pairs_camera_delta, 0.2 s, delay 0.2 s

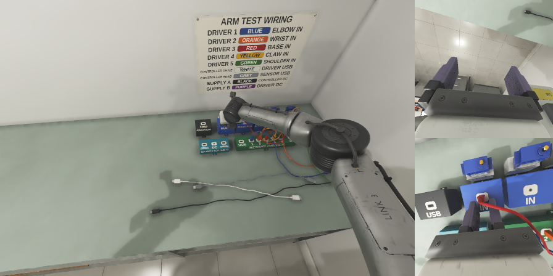R 98 -76 781, -5 18 98, 99 -8 6, 22. L -386 148 206, 0 62 79, 98 -14 11, 94. Base. Head -10 52. Camera 1471, 0 -62 -79

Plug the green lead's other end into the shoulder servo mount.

R: position x=+2 y=-3 z=-18 rotation rx=-0.3 ry=+0.0 rz=+0.0 | L: position x=+0 y=+0 z=+0 | head pan=+0.1 tilt=+0.0
